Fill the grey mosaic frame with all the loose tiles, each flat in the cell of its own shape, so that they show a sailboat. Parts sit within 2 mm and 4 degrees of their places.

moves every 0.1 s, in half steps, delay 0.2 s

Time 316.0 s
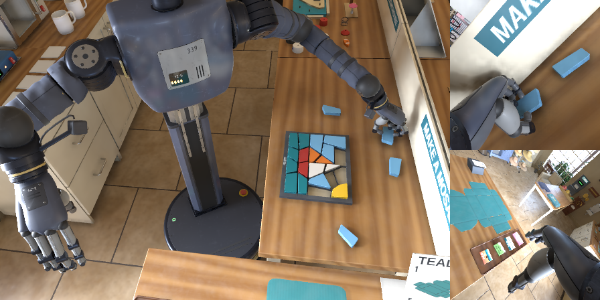C550 R418641325500600500537500407096t515488623i521606624m504606625r487607622l472604602e347637374 L624738459501600500406501535019t517477607i517431608m507456567r490459560l479460555e552668528

L464486481497570505500e570382499
L472496483497554503500e541436491
L476500488497546503500m500499499r500499499l500499499e517478493
L476500490497546503500e501504498
L476498490498550501500e483544498
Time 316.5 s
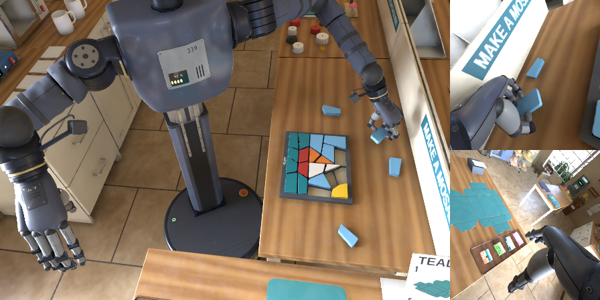C550 R418641325500600500537500407096t515488623i521606624m504606625r487607622l472604602e347637374 L616733455499600499436500577019t517477607i517431608m507456564r490459557l479459552e565644532

L472498487496556501500r499499499e470572496
L469498484495560504500e470578488
L464500481495570504500e493558473
L456500477495582504500e521530463
L454500475492590502500e537514455
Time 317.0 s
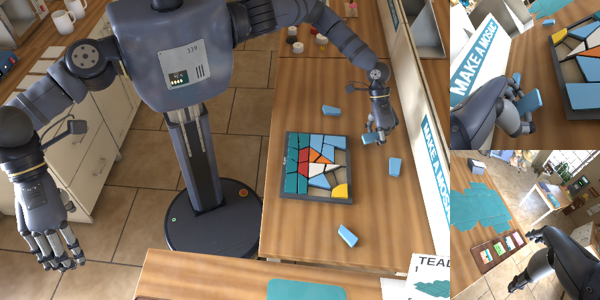C550 R418641325500600500537500407096t515488623i521606624m504606625r487607622l472604602e347637374 L608733451496600498485502599019t517477607i517431608m507455563r490457556l478458551e560656530

L454500477490592503500e544506449
L453500480490592503500e549500443
L453500480490590501500e546500442
L454500477490590501500
L454500477488590501500
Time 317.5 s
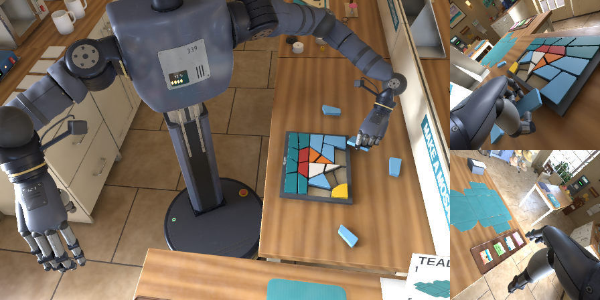C550 R418641325500600500537500407096t515488623i521606624m504606625r487607622l472604602e347637374 L595733444490599495563510577019t517477607i517431608m507455563r489457556l478458551e569661518

L455502479488590501500e530506436
L455504479487588499500e522510438
L465504485487570499500e510516454
L476508490492544500500e502516470
L488506495496522501500
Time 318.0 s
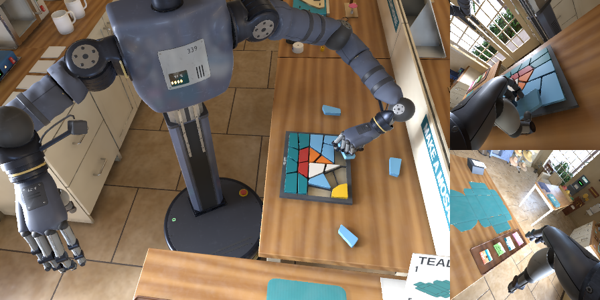C550 R418641325500600500537500407096t515488623i521606624m504606625r487607622l472604602e347637374 L582734438485599493599515500019t517477607i517431608m507455563r489457556l478458551e578663500

hold
hold
L500508500504498499500
L498516499507500496500
L498516499
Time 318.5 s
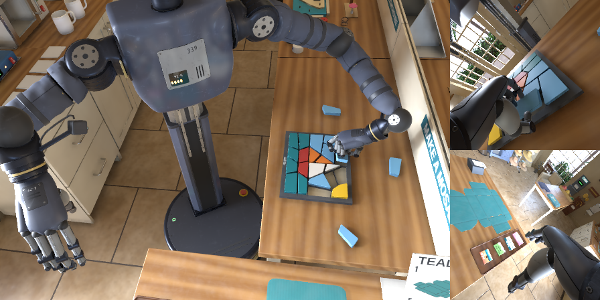C550 R418641325500600500537500407096t515488623i521606624m504606625r487607622l472604602e347637374 L579735436483598493597515478019t517477607i517431608m507455563r489457556l478458551e578665496

L500514500
hold
L502502501
L502500501
L501500502499500498500
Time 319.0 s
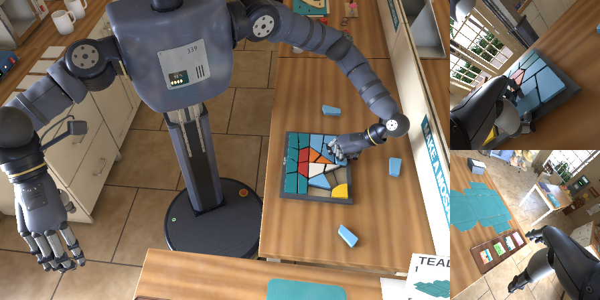C550 R418641325500600500537500407096t515488623i521606624m504606625r487607622l472604602e347637374 L578739436485599496597514479019t517477607i517431608m507455563r489457556l478458551e577667494

Lt499494497i501507498
hold
hold
Lt500497499i501504499
L500498500t501500500i500501500
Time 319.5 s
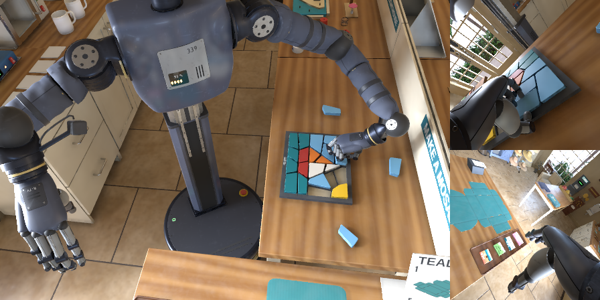C550 R418641325500600500537500407096t515488623i521606624m504606625r487607622l472604602e347637374 L579739437486599496597513479019t517477607i517431608m507455563r489457556l478458551e577667495

L500494500t500502500i500499500
L500490500t500504500i500498499
L500484500t499504500i499496499
L499482498500498500500t499507501i499492499m500501503r500501502l500501501
L498484484500494500500t499504500m500501507r501503503l500502504
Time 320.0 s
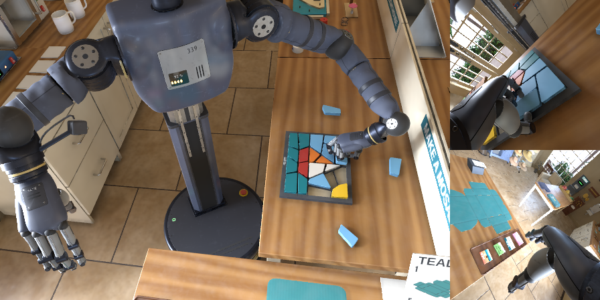C550 R418641325500600500537500407096t515488623i521606624m504606625r487607622l472604602e347637374 L579738437486599496597513479022t517479607i517429608m507455563r489457556l478458551e578666495

L494488464502488499500m500502507r500502506l500501503
L489490428504478499500m500500506r500501504l501501505
L485494398505468496500m500500505r500500503l501501504
L485496386507462494500r500500502l501501504
L485498386505462495500r500500502
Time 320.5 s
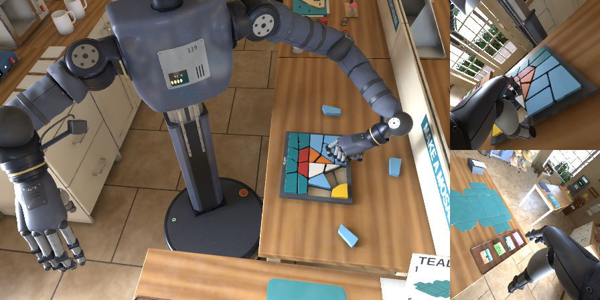C550 R418641325500600500537500407096t515488623i521606624m504606625r487607622l472604602e347637374 L577734428487599496599513489030t516484607i516422607m507457570r490460561l478460555e578668491

L483498386503462495500r500500502
L483500386503462495500r500500502
L485500386503462495500r500500502
L483500386503462495500
L483504386503462495500
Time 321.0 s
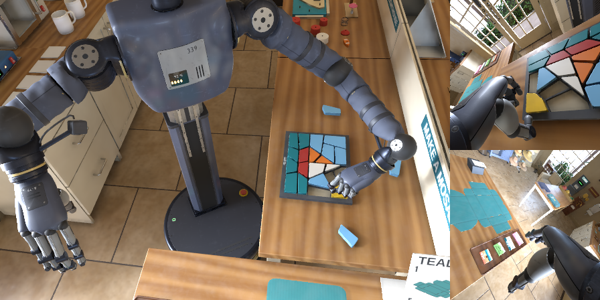C550 R418641325500600500537500407096t515488623i521606624m504606625r487607622l472604602e347637374 L573733396492600498597508525030t516484607i516421607m507457574r490460564l479461559e574677471

L485510392502464493500
L489514420500472494500
L493514452499482496500
L499510480
hold
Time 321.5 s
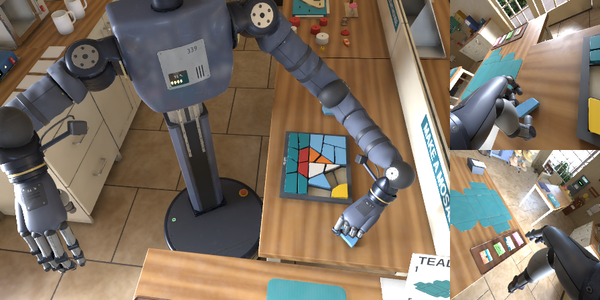C550 R418641325500600500537500407096t515488623i521606624m504606625r487607622l472604602e347637374 L569735367497600499583503555030t516484607i516421607m507457574r490460566l479461559e567680452

hold
hold
L500514500500502500500t500497499i500504500
L500526500t501495499i501505500
L500526500500502500500i501505500
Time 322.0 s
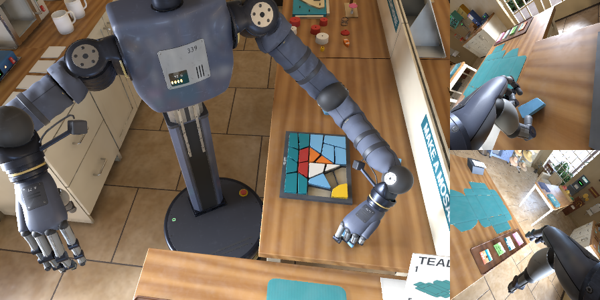C550 R418641325500600500537500407096t515488623i521606624m504606625r487607622l472604602e347637374 L569736365498600499582502558030t516484607i516421607m507457574r490460566l479461559e566680450

L501520502t501496500i501505500
L501512502t500497500i500505500
Li500505500
L500500500t500498500i500505500
Lt500497500i500505500
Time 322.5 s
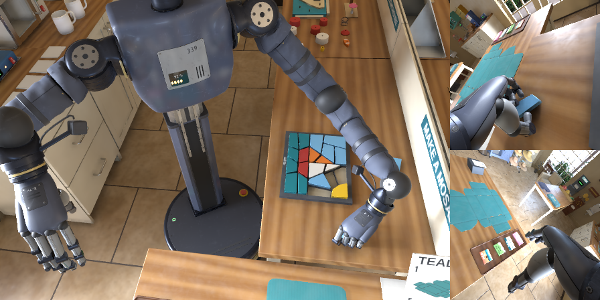C550 R418641325500600500537500407096t515488623i521606624m504606625r487607622l472604602e347637374 L569742365498600499582502557021t517478606i517429608m507457574r490460566l479461559e565681448

Lt501497500i501505500
Lt501497500i501505500
Lt500499500i500501500
Li500502499
Lt500496499i501504498m500500497r500500498l500499498
Lt500495498i501506497r500500497l501500497
Lm500500497l501500497
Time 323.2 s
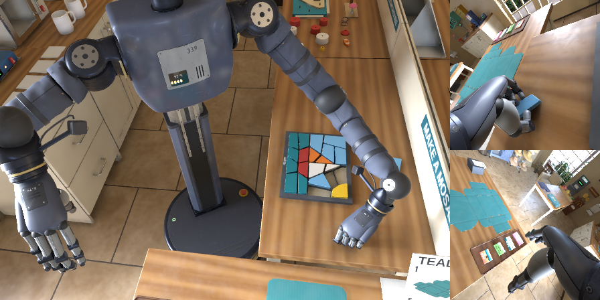C550 R418641325500600500537500407096t515488623i521606624m504606625r487607622l472604602e347637374 L569742365498600499582502557014t517475607i518436608m507457574r490460566l479461559e565681448

Lt500494498i501508497m500500497r500500497l501499498
Lm500500497r500500497l500500498
Lm500500497l500500498
Lm500500497r500500497l500500498
hold
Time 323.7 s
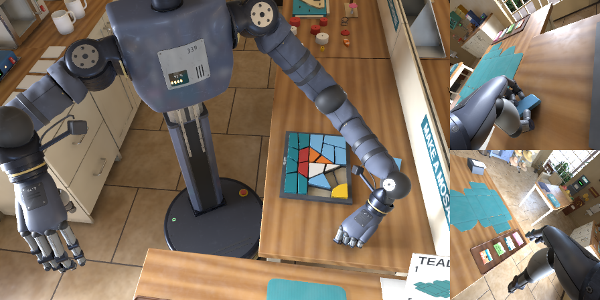C550 R418641325500600500537500407096t515488623i521606624m504606625r487607622l472604602e347637374 L569742365498600499582502557012t517473607i518435608m507456569r490460561l479460555e565681448

Lm500500497r500499497l500499498
L500500500
L500492500
L500484500500498500500m500499498r500499499l500499499
L500474508500486500500
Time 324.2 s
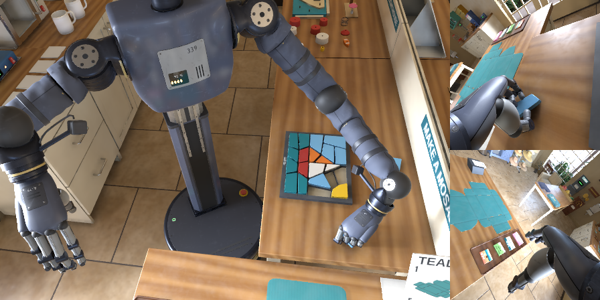C550 R418641325500600500537500407096t515488623i521606624m504606625r487607622l472604602e347637374 L569742365498600499582502557012t517473607i517435608m507456564r490459557l478459552e565681448

L499466521500472500500
L498470538499446502500r499499499
L498478552497420505500
L498488561497410505500
L497494559500408506500
